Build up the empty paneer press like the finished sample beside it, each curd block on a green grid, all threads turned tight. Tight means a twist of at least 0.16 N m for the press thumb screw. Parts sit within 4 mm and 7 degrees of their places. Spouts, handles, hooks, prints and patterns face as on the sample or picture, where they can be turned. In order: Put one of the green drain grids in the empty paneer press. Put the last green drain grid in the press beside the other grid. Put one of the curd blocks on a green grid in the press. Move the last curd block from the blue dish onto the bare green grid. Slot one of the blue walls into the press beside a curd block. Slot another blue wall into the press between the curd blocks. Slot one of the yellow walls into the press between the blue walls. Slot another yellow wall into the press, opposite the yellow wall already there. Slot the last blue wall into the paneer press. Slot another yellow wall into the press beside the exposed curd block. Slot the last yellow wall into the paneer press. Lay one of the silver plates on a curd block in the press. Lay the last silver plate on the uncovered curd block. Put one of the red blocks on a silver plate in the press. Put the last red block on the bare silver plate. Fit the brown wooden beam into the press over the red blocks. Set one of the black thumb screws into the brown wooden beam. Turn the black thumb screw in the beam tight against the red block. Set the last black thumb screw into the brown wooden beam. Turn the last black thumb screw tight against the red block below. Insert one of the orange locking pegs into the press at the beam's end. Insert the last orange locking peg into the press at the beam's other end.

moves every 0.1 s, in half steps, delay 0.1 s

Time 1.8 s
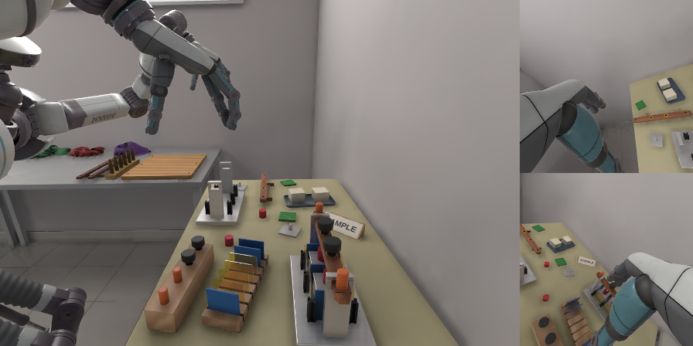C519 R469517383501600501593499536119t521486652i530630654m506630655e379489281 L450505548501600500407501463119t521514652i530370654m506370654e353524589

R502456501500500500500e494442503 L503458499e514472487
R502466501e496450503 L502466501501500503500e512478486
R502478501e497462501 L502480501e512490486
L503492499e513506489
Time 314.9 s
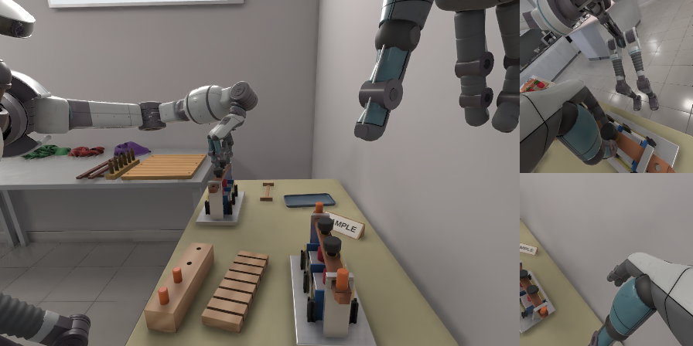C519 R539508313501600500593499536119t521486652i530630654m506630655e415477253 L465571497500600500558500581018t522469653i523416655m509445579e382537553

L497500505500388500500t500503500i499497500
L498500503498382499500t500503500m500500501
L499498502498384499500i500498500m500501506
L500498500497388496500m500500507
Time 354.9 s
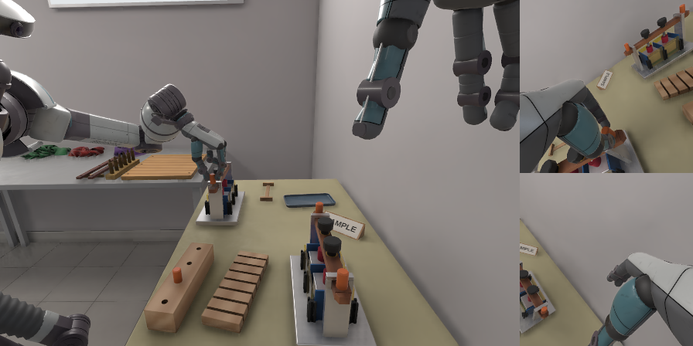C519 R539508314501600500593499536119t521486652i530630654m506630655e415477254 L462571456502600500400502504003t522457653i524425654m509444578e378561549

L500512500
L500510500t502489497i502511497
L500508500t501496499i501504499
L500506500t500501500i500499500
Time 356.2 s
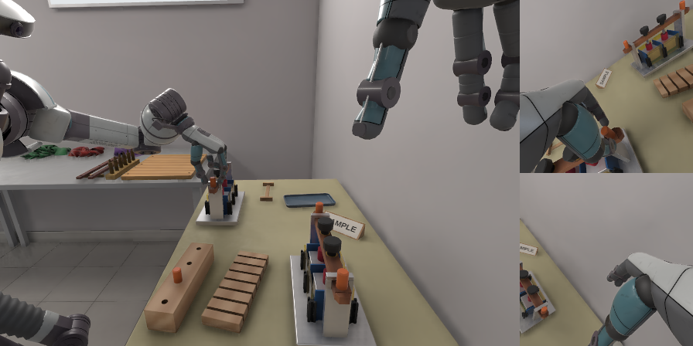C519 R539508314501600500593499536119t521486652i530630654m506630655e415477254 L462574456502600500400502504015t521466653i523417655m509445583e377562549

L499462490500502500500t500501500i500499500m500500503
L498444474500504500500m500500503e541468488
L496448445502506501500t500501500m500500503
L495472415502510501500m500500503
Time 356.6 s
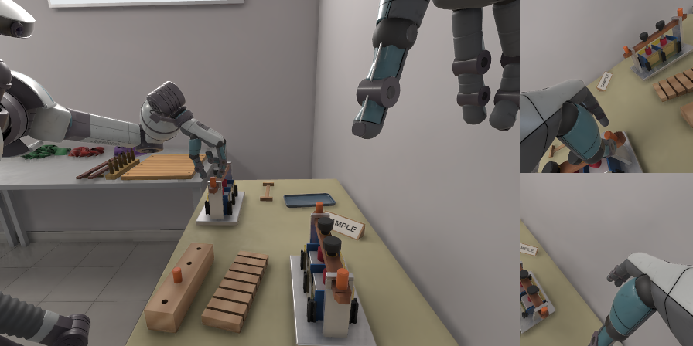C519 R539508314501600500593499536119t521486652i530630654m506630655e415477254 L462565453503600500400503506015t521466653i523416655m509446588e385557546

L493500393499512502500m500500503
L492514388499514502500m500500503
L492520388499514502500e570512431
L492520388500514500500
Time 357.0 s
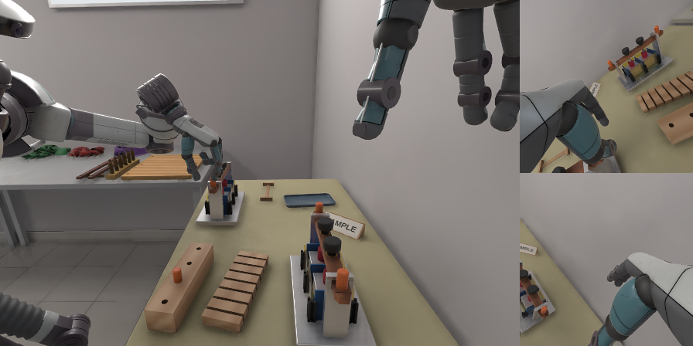C519 R539508314501600500593499536119t521486652i530630654m506630655e415477254 L461564435501600500401501513016t521467653i523416655m509446592e396559537

L491520389500514500500
L490520387499514502500
L492520388499514502500
L492518388500512500500e557506417
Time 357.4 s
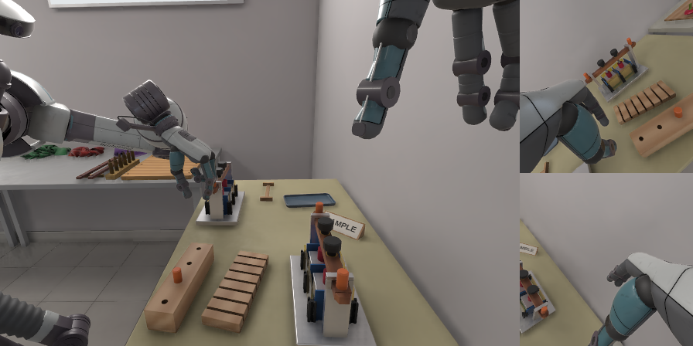C519 R539508314501600500593499536119t521486652i530630654m506630655e415477254 L459569410500600500403500524016t521467653i523416655m509446592e413562517

L491520389500512500500e556482428
L491526389500514500500e554464436
L492538407499512502500e537488443
L495552431497508501500e514518458
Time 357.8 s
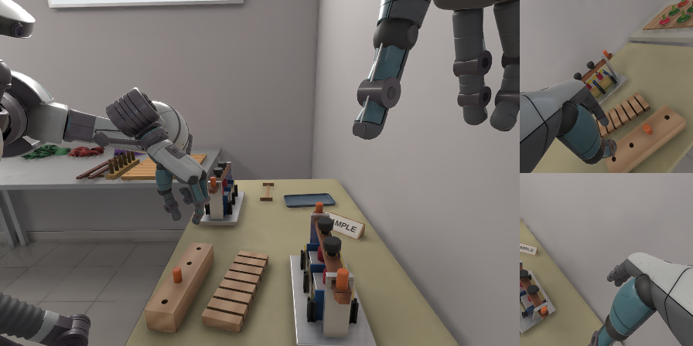C519 R539508314501600500593499536119t521486652i530630654m506630655e415477254 L458573390500600501405500531016t521467653i523416655m509446592e422559506

L496558461
L500548484498502499500
L499530497
hold
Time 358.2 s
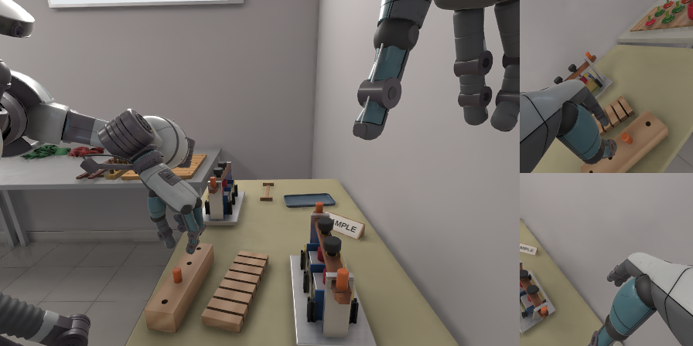C519 R539508314501600500593499536119t521486652i530630654m506630655e415477254 L457584380500600501406499535016t521467653i523416655m509446592e423563499

hold
hold
hold
L498510492
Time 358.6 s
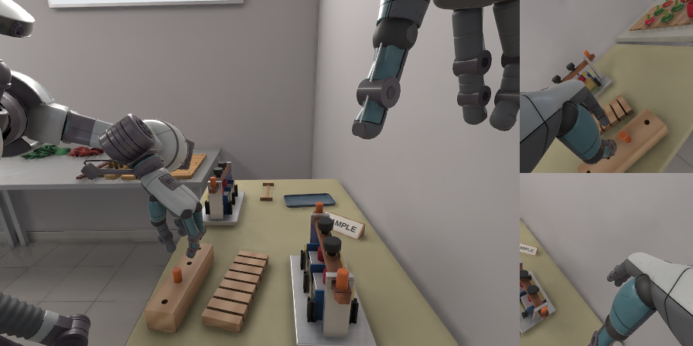C519 R539508314501600500593499536119t521486652i530630654m506630655e415477253 L457585380500600500406500535016t521467653i523416655m509446592e423564500

L494522483
L491536479
L493542480
L493542487
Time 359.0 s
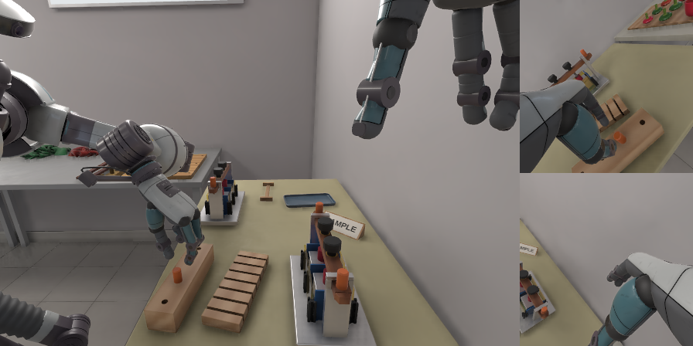C519 R539508314501600500593499536119t521486652i530630654m506630655e415477254 L456590377500600500406500535016t521467653i523416655m509446592e422568497

L498532495t500499500e495512502
L500520500t500496500i500504500
hold
L500504500t500497500i500504500
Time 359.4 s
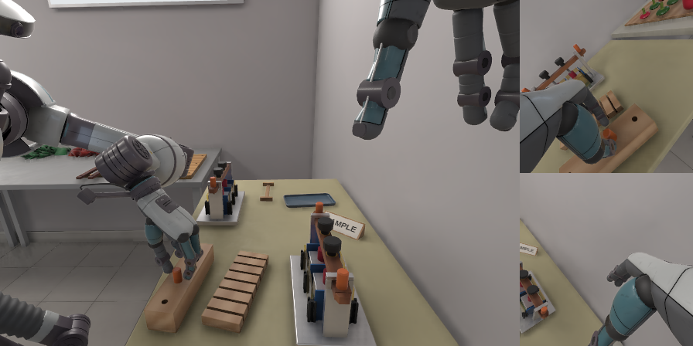C519 R539508314501600500593499536119t521486652i530630654m506630655e415477254 L455595376500600500406500535014t521466653i523417655m509446592e422569497

Lt500497500i500504500
Lt500497500i500504500
Lt500497500i501504500
Lt500497500i501504500
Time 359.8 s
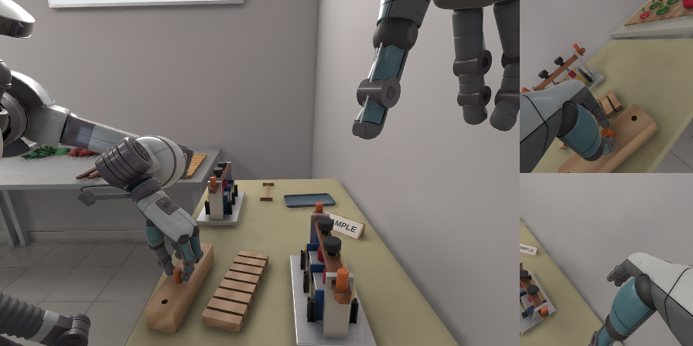C519 R539508314501600500593499536119t521486652i530630654m506630655e415477254 L455596376500600500406500535006t522461653i523423655m509446592e421570497

Lt500497500i501504500
Lt500498499i500503499
L500502500t501492497i501508497m500500497
Lt502486495i502514495m500501496
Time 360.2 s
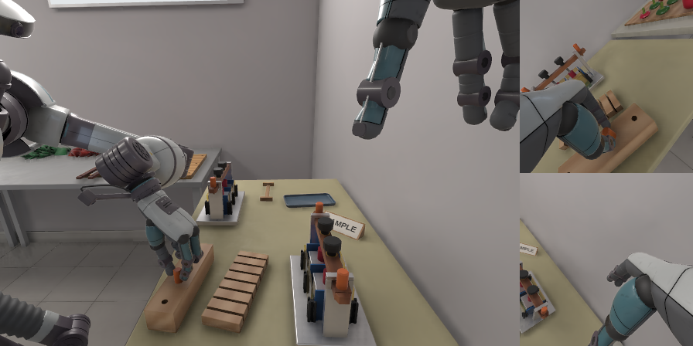C519 R539508314501600500593499536119t521486652i530630654m506630655e415477254 L455596376500600500406500535005t521460653i524425655m509446592e421570497

Lt501485496
Lm500500496
Lt502486496m500500496
Li502514496m500500496
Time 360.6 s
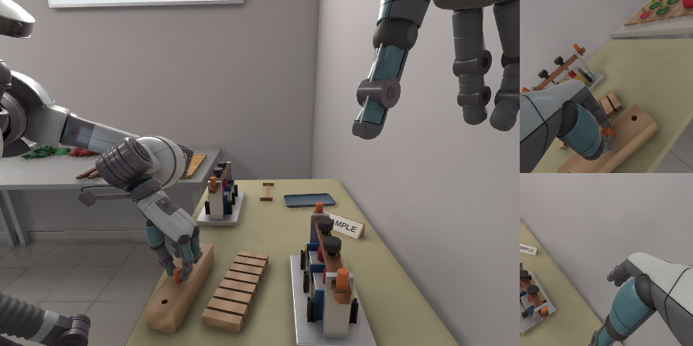C519 R539508314501600500593499536119t521486652i530630654m506630655e415477254 L455596376500600500406500535002t520458652i524426654m509446587e421570497

Lm500500496
L500498500
L500486500m500500496
L500472500
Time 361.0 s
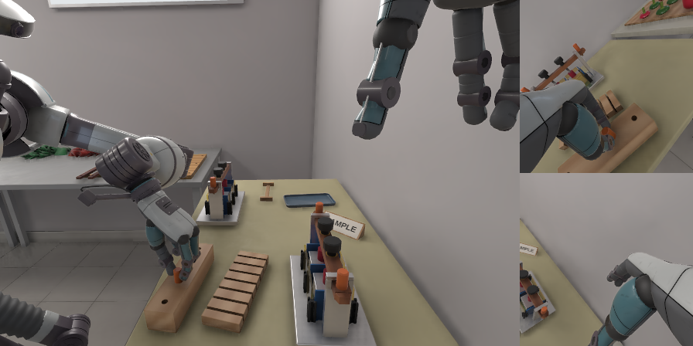C519 R539508314501600500593499536119t521486652i530630654m506630655e415477254 L455596376500600500406500535002t521458652i524426655m509446583e421570497

L500460500
L500452500m500499498
L500438500e520464493
L500424500e523454492
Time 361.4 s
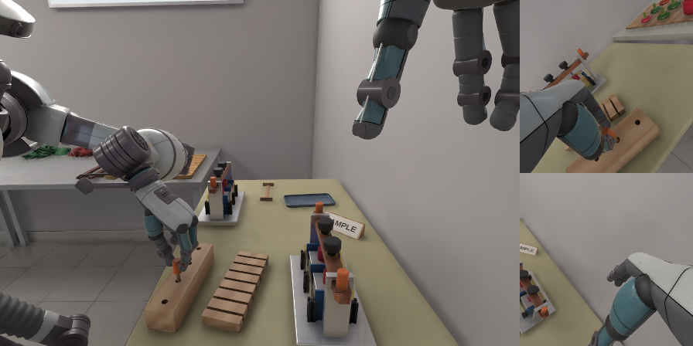C519 R539508314501600500593499536119t521486652i530630654m506630655e415477254 L455587376500600500406500535002t521458652i524426655m509445579e424565496

L500406504e527440492
L500394512e530404508
L503392531e522370542
L506402556500496500500e503370564
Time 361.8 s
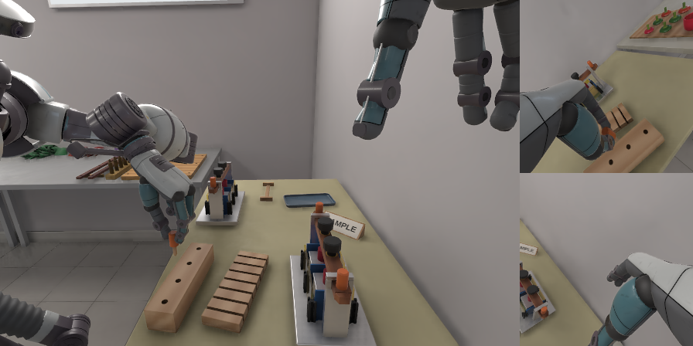C519 R539508314501600500593499536119t521486652i530630654m506630655e415477254 L455571377500600500406500535003t521458652i524426655m509445579e429554496

L508426585500494500500e478418581
L509452603500494500500e457466593
L510476613500494500500t504487496m500499500e443494599
L510492618500492500500e433504600
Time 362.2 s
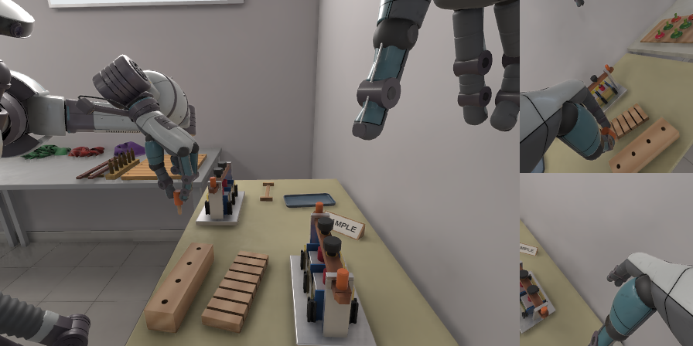C519 R539508314501600500593499537119t521486652i530630654m506630655e415477253 L457555394501600500405501532003t521458652i524426655m509445579e422536516

L510500618500492500500e427508599
L512502619500492500500e421510593
L510500618500492500500e416508589
L510500618500492500500e412504584
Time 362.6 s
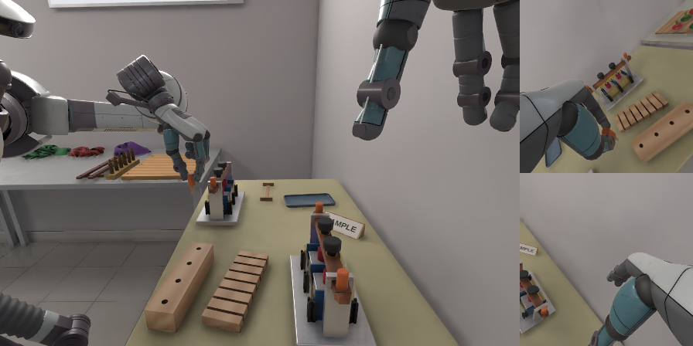C519 R539508314501600500593499536119t521486652i530630654m506630655e415477253 L458554415501600499404501527003t521458652i524426655m509444579e411538530

L510502618500492500500
L510500618500492500500e412518568
L510500618502492501500e414520560
L510502618502492501500e412514556
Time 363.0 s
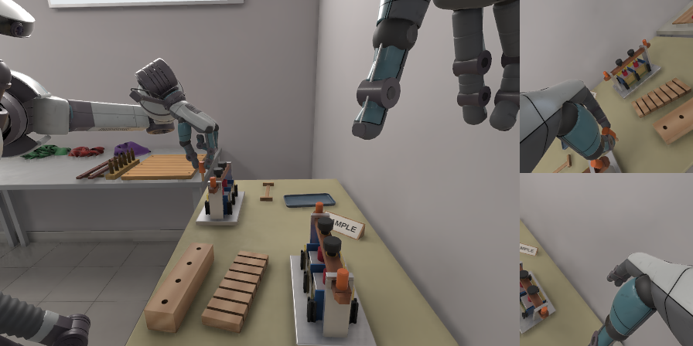C519 R539508314501600500593499536119t521486652i530630654m506630655e415477253 L460554442502600499402502521003t521458652i524426655m509444579e388541549

L513498617501492498500e408500554
L511500616501492498500e407496551
L510500618501492498500e408494545
L508502617500492500500e411494540
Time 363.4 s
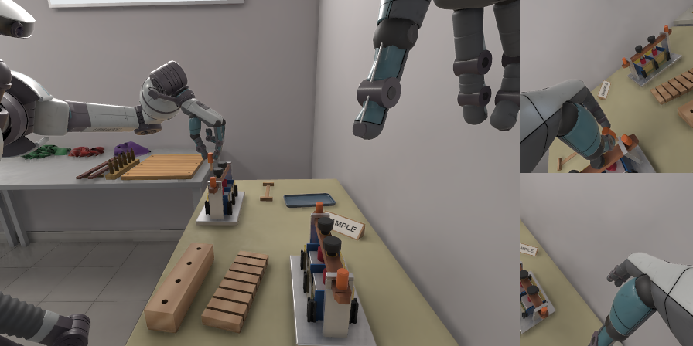C519 R539508314501600500593499536119t521486652i530630654m506630655e415477253 L462554466502600500401502516003t521458652i524426655m509444579e369541559

L510500618500492500500
L510500618501492498500
L510500618501492498500
L510502618501492498500
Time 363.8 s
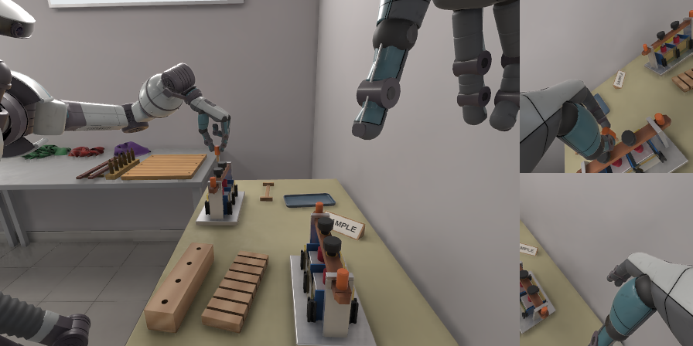C519 R539508314501600500593499536119t521486652i530630654m506630655e415477253 L464554489503600499401503511003t522458652i524426655m509444579e353540565

L511504616500494500500e436488517
L510510613500494500500e442488514
L508528593501494498500
L504548566501494498500
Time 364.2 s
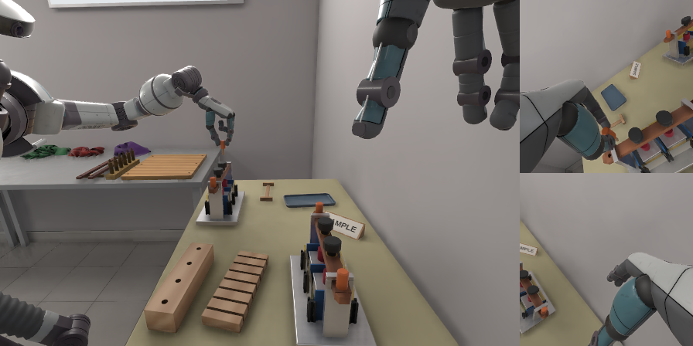C519 R539508314501600500593499536119t521486652i530630654m506630655e415477253 L465556512503600499400503506003t522458652i524426655m509444579e341538568

L504550534
L502540513
L502522501
hold
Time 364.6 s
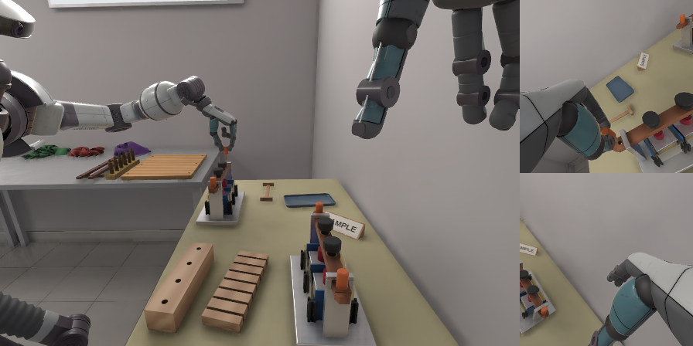C519 R539508314501600500593499536119t521486652i530630654m506630655e415477254 L466565519503600499400503505003t522458652i524426655m509444579e337540568

hold
hold
L500502500
L502506501501500503500
L502508501
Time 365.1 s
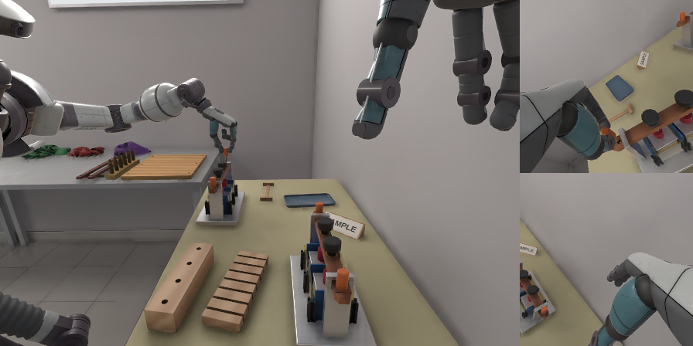C519 R539508314501600500593499536119t521486652i530630654m506630655e415477254 L466565519504600500400504504003t522458652i524426655m509444579e337541568

L502510501
L500512500
L500512500
L498512499
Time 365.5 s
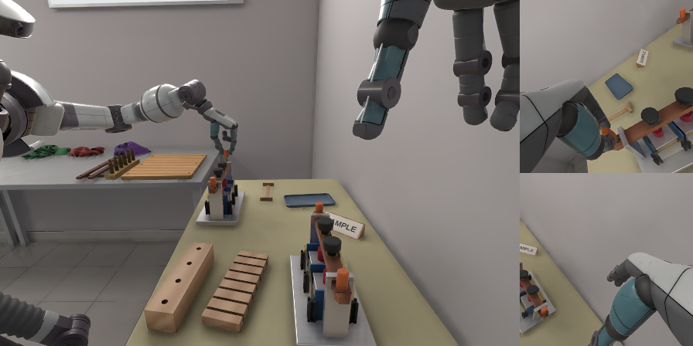C519 R539508314501600500593499536119t521486652i530630654m506630655e415477254 L466567519502600500400502504003t522458652i524426655m509444579e338541567

L500512500
L500512500
L500512500
L500512500
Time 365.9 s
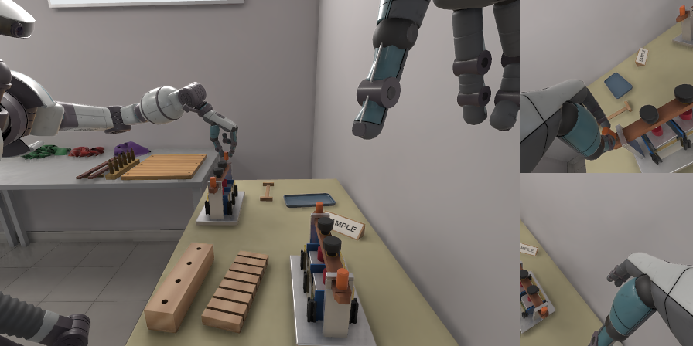C519 R539508314501600500593499536119t521486652i530630654m506630655e415477254 L466569519502600500400502505003t522458652i524426655m509444579e337542567

L500512500
L500512500
L500512500
L500510500t502493498i501507498
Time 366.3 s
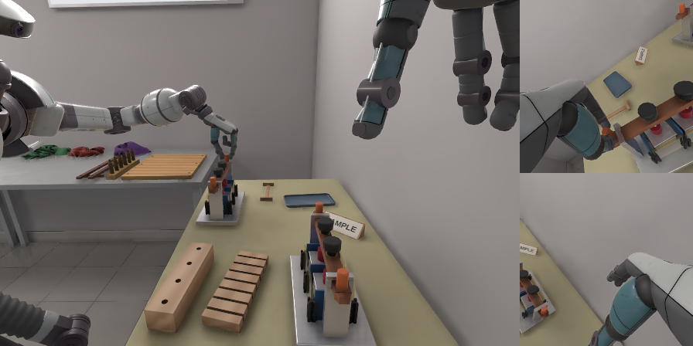C519 R539508314501600500593499536119t521486652i530630654m506630655e415477254 L466572519502600500400502504003t522458652i524426655m509444579e337543567

L500508500t500499500i500501500
Lt500501500i500499500
hold
Lt500501500i500499500
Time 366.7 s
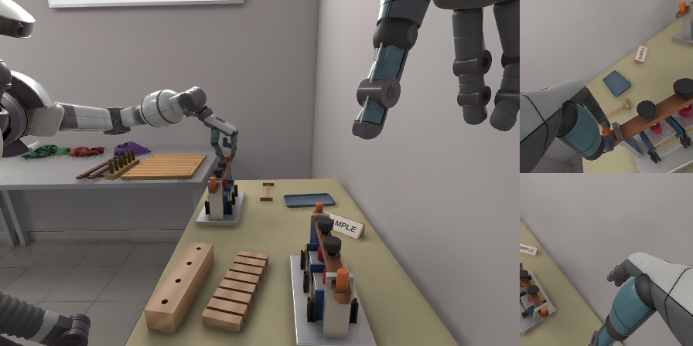C519 R539508314501600500593499536119t521486652i530630654m506630655e415477254 L466573519502600500400502504006t521460653i524424655m509444579e337543567

Li500499500
Lt500505500i499495500m500500501
Lt500506500i499494500m500499504
Lm500502508
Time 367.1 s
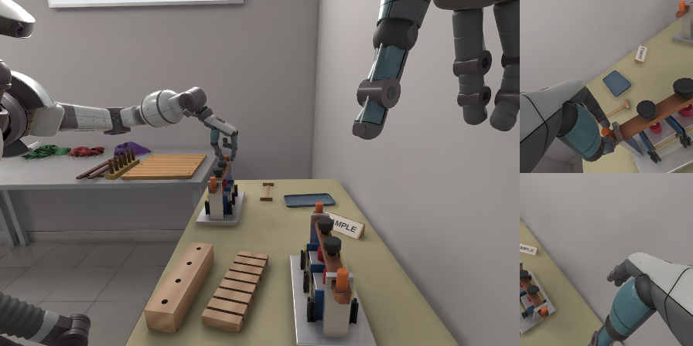C519 R539508314501600500593499536119t521486652i530630654m506630655e415477254 L466573519502600500400502504012t521464653i523420655m509444580e337543567

L500498500t500502500m500504507
L500488500m500501507
L500474500t500501501i500499500m499500506
L500450500t500504501i499496500m499498504e510478503
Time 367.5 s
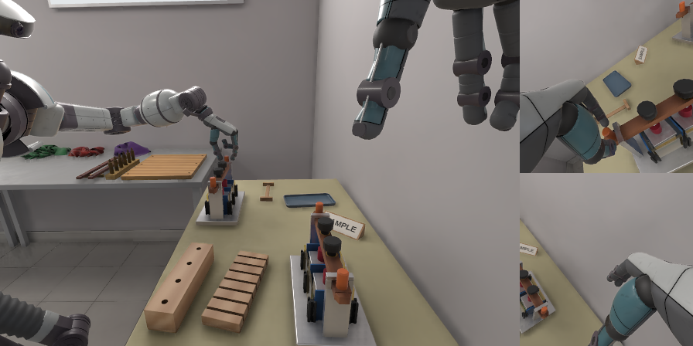C519 R539508314501600500593499536119t521486652i530630654m506630655e415477254 L466571519502600500400502505015t521467653i523417655m509446590e337543567

L500430500t500508500i499492499m500500503
L500408500t501510500i499490500
L500398500t500511500i499489500m500500501
L500400500t500511500i499489500
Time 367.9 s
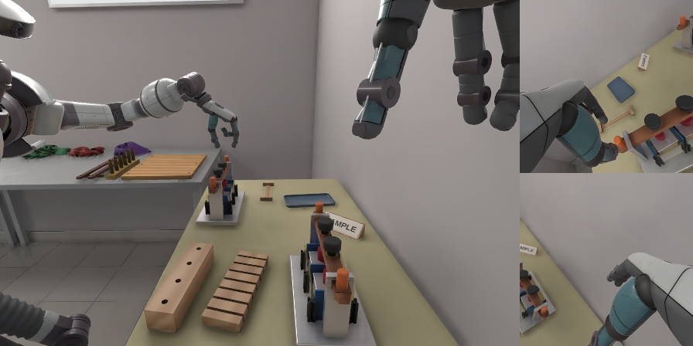C519 R539508314501600500593499536119t521486652i530630654m506630655e415477254 L466554519503600500400503505030t521477653i522407655m509446593e341537568

L500414500t500511500i500489500
L500438500t500511500i500489500e519474499
L500458500t500511500i500489500
L502478501t500512500i500490500
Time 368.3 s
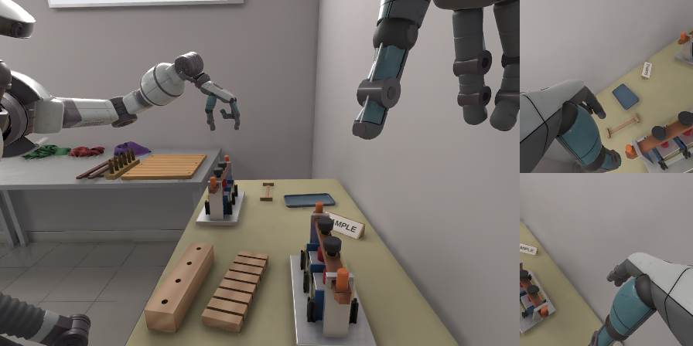C519 R539508314501600500593499536119t521486652i530630654m506630655e415477254 L466540519503600500400503505052t521491654i521392655m508446593e345532568

Lt500512500i500490500
hold
hold
hold
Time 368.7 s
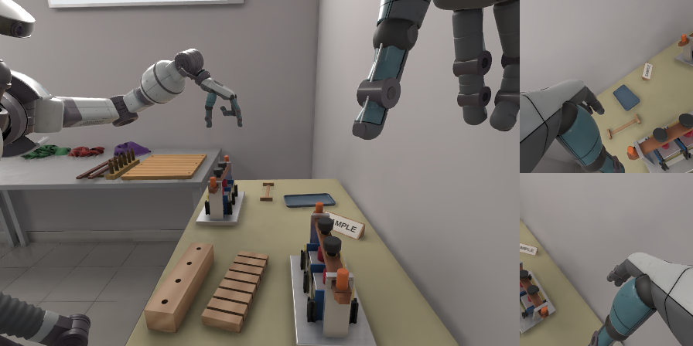C519 R539508314501600500593499536119t521486652i530630654m506630655e415477254 L466539519502600500400502505068t521502653i521383655m508446593e345532568

hold
hold
hold
hold
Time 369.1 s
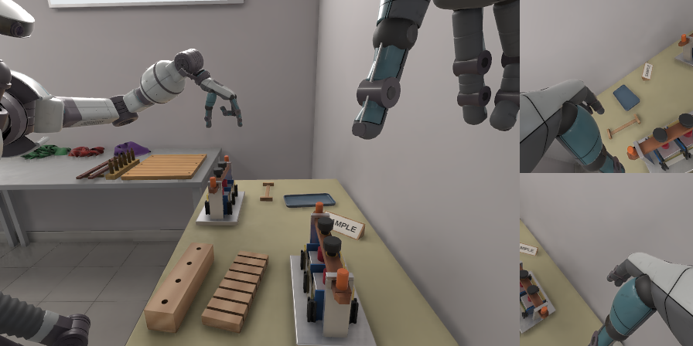C519 R539508314501600500593499536119t521486652i530630654m506630655e415477254 L466539519502600500400502505069t521503653i521382655m508446593e345532568

hold
hold
hold
hold
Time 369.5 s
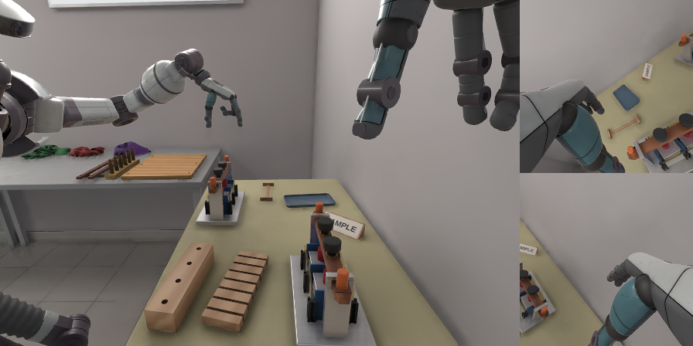C519 R539508314501600500593499536119t521486652i530630654m506630655e415477254 L466539519502600500400502505069t521503653i521382655m508446593e345532568

done
